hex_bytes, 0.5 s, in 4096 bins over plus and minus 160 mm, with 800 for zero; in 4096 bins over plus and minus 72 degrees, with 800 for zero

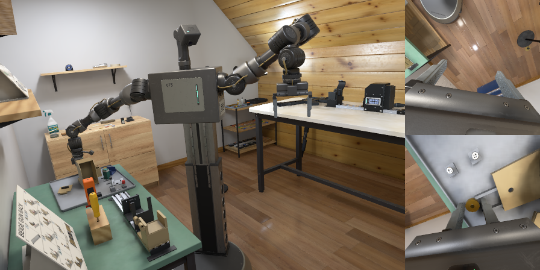R -843 655 1683, 0 100 0, 38 0 -93, 39. L 324 245 1064, 0 100 0, 97 0 -25, 110. Base. Camera 1527, -2 27 96, 100 9 0

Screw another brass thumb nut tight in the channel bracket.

800800800800800800D1F800800800800800800000800800800
